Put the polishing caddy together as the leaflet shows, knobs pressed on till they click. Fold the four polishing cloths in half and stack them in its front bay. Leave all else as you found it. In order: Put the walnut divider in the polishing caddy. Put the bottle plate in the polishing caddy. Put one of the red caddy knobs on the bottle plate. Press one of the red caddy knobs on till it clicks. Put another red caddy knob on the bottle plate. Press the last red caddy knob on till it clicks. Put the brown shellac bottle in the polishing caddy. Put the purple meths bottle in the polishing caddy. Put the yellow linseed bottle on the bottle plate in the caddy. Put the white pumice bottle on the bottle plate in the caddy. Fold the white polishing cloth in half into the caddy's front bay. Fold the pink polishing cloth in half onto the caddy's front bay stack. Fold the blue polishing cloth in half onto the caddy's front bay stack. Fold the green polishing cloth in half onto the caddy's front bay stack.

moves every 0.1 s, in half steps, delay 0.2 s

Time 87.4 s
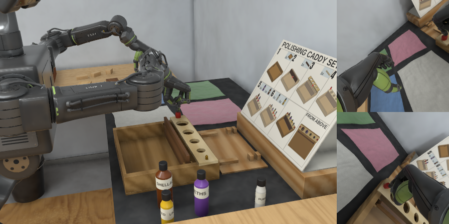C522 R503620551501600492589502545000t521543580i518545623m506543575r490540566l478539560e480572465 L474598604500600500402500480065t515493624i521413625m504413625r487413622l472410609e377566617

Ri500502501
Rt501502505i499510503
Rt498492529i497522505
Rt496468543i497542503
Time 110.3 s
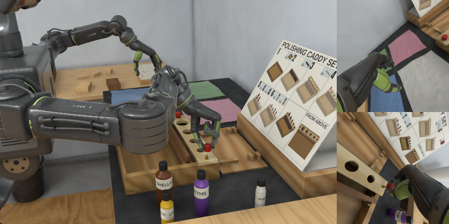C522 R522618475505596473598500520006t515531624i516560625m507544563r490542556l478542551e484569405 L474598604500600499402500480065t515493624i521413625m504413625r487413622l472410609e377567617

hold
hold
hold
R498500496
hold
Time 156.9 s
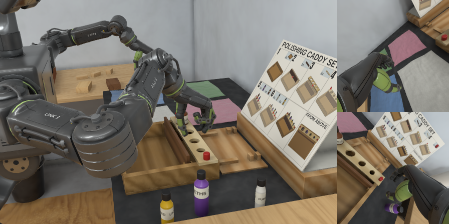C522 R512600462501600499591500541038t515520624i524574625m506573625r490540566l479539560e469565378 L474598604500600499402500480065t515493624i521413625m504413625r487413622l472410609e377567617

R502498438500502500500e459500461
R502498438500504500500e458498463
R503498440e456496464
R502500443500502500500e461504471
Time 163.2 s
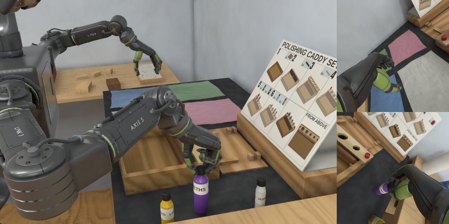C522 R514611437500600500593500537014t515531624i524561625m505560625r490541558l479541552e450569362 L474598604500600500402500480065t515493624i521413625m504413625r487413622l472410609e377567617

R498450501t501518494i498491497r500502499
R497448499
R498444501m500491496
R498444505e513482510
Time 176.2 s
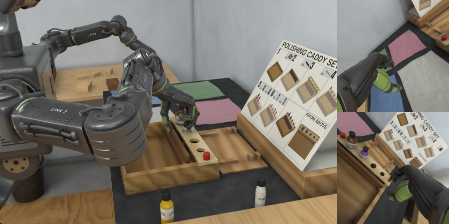C522 R501601471501600500590499543038t515520624i523573625m506573625r490541566l479539560e471563382 L474598604500600499402500480065t515493624i521413625m504413625r487413622l472410609e377567617

R487498440
R487498440
R487500440
R488500442498502501500
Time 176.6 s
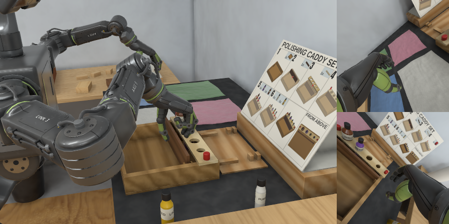C522 R499601458501600500591499542038t515520624i523573625m506573625r490540566l479539560e461564371 L474598604500600499402500480065t515493624i521413625m504413625r487413622l472410609e377567617

R488498442
R488498442
R488498442
R486498443
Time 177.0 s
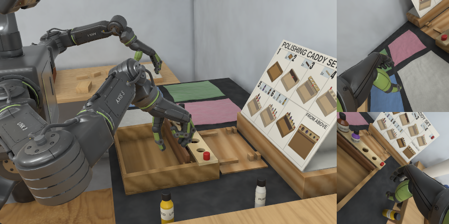C522 R497601446500600500591500541038t515520624i523573625m506573625r490541566l479539560e449566362 L474598604500600499402500480065t515493624i521413625m504413625r487413622l472410609e377567617

R488498442500502500500
R488498442
R489500444
R490500446
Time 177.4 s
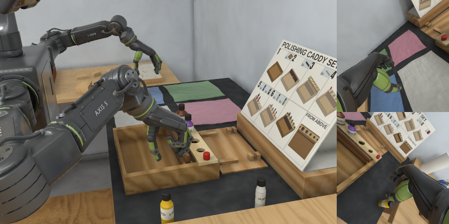C522 R494601434501600500591500540038t515520624i523573625m506573625r490541566l479539560e435566356 L474598604500600500402500480065t515493624i521413625m504413625r487413622l472410609e377567617

R490504452
R492512460
R495520467500502500500
R498526479
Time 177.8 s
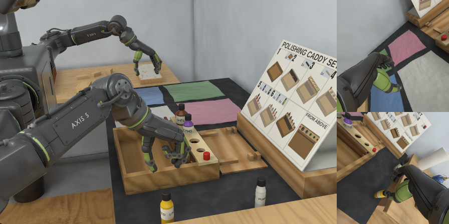C522 R492602423501600500591500540038t515520624i523573625m506573625r490541566l479539560e423567352 L474598604500600500402500480065t515493624i521413625m504413625r487413622l472410609e377567617

R499526492
R499522498e497506499
R499518498e502506499
R500512500
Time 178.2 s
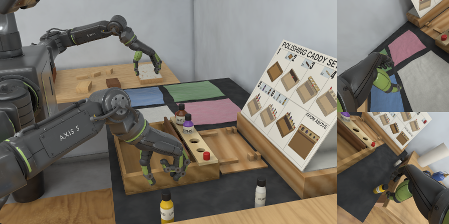C522 R492607419500600500592500540038t515520624i523573625m506573625r490541566l479539560e419567352 L474598604500600500402500480065t515493624i521413625m504413625r487413622l472410609e377567617

R500506500
hold
hold
hold
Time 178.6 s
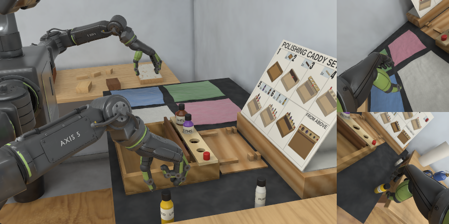C522 R492610419501600500592499540038t515520624i523573625m506573625r490541566l479539560e419567352 L474598604500600500402500480065t515493624i521413625m504413625r487413622l472410609e377567617

R500502500
R501508502
R501512502
R501514502
R501516502
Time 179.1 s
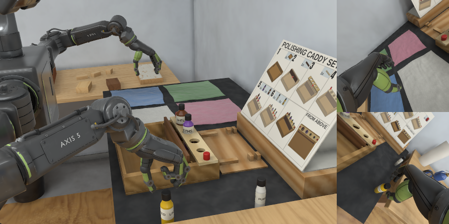C522 R492611420500600500592500540038t515520624i523573625m506573625r490541566l479539560e419567352 L474598604500600500402500480065t515493624i521413625m504413625r487413622l472410609e377567617

R500516500
R500514500
R500512500
R500510500
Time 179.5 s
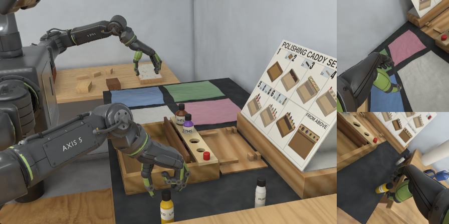C522 R492615420500600500592500540038t515520624i523573625m506573625r490541566l479539560e419567352 L474598604500600500402500480065t515493624i521413625m504413625r487413622l472410609e377567617

R500506500
hold
hold
hold
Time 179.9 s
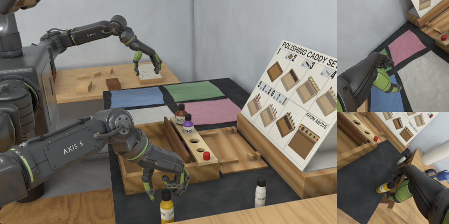C522 R492617420501600500592499540038t515520624i523573625m506573625r490540566l479539560e420567352 L474598604500600500402500480065t515493624i521413625m504413625r487413622l472410609e377567617

Rt500505500i500497500m500496500
hold
Rt500505500i500497500m500496500
Rt500504500i500497500m500496500
Rt500504500m501496500
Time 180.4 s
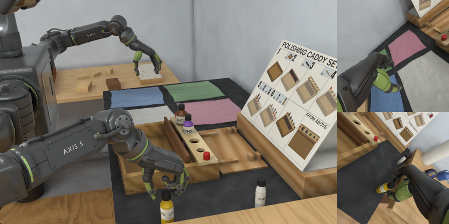C522 R492617420500600500592499540030t515525624i523570625m506569625r490541566l479539560e420567352 L474598604500600500402500480065t515493624i521413625m504413625r487413622l472410609e377567617

Rt500504500i500497500m501496500
Rt500504500i500497500m500496500
Rt500504500m500496500
Rt500504500i500497500m500496500
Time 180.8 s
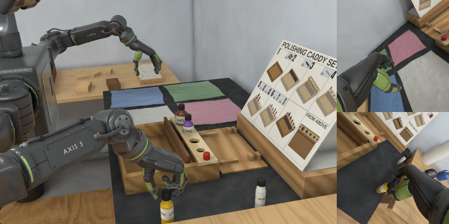C522 R492617420500600500592499540021t515530624i523567625m507564625r490541566l479539560e420567352 L474598604500600500402500480065t515493624i521413625m504413625r487413622l472410609e377567617

Rt500499500i500497501m500501500
Ri500497501m500501500
Ri500496500
Ri500494500
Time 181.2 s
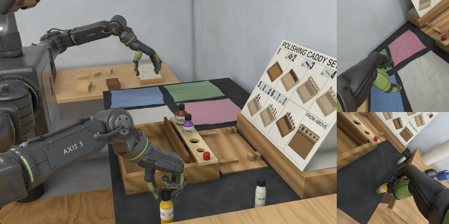C522 R492617420500600500592499540019t515530625i523563626m506564625r490541566l479539560e420567352 L474598604500600500402500480065t515493624i521413625m504413625r487413622l472410609e377567617

Ri500494500
Rt500504499i500499499m500498499
Rt501511497i499498498m500496498r500500498l500501498
Rt501512497r500500497l501500497
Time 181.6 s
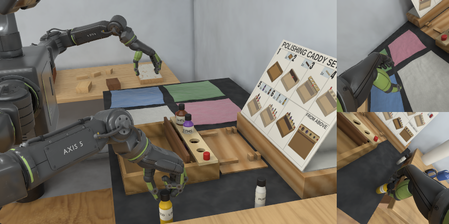C522 R492617420501600500592499540018t515529625i524559626m507564625r490541566l479539560e420567352 L474598604500600500402500480065t515493624i521413625m504413625r487413622l472410609e377567617

Ri499495498m500496499l501501497
Rt501510498i499493498m499495499r500500497l501501497
Rt501512497i499492498m499494498r500500497
Rl500500498
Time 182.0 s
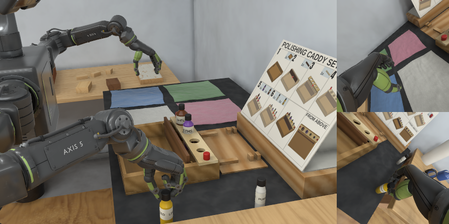C522 R492617420500600500592499540015t515532624i523561625m506562625r490540563l479540556e420567352 L474598604500600500402500480065t515493624i521413625m504413625r487413622l472410609e377567617

Rt501513496i499492498m500494498r500500497l500500498
Rl500500498
R500498500
R499494498r500501498l500501498
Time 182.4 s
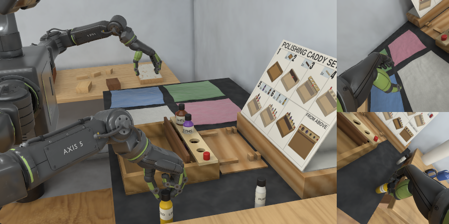C522 R492617420500600500592499540014t515532624i524560626m506562625r490540559l479540553e420567352 L474598604500600500402500480065t515493624i521413625m504413625r487413622l472410609e377567617

R500486500
R500480500
R500474500t502513496r499501499l500501499
R500470500t502514496m500493497
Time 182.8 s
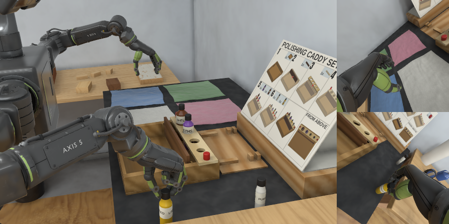C522 R492614420501600500592499540014t515532624i524560626m506562625r490541557l478541552e420567352 L474598604500600500402500480065t515493624i521413625m504413625r487413622l472410609e377567617

R500464500t502516495i498491497m500492497r500501499
R500460500t502518494i498490496r500501499
R500454500t502519493m499491496
R498448501
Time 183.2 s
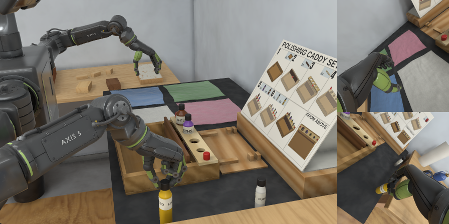C522 R492607420501600500592499540013t515532624i524559625m506562625r490542556l478542551e420567352 L474598604500600500402500480065t515493624i521413625m504413625r487413622l472410609e377567617

R499448503
R500446504
R503450512
R507458527
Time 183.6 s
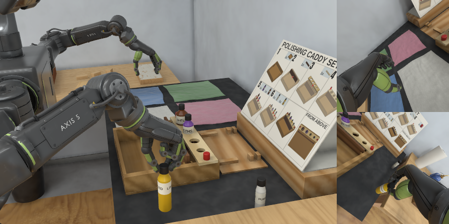C522 R492596420501600500592499540013t515533624i524559625m505561625r490543556l478542551e423567352 L474598604500600500402500480065t515493624i521413625m504413625r487413622l472410609e377567617

R510472539501500502500
R513486546
R515496550
R514498553e558490523
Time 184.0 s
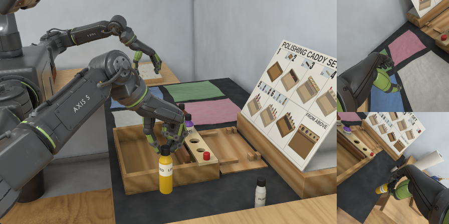C522 R494590428500600500592500540013t515533624i524559625m505561625r490543556l478542551e434565355 L474598604500600500402500480065t515493624i521413625m504413625r487413622l472410609e377567617

R514498553e557486526
R513498551
R513500551500502500500
R513500551t501515495i498491497m501492497
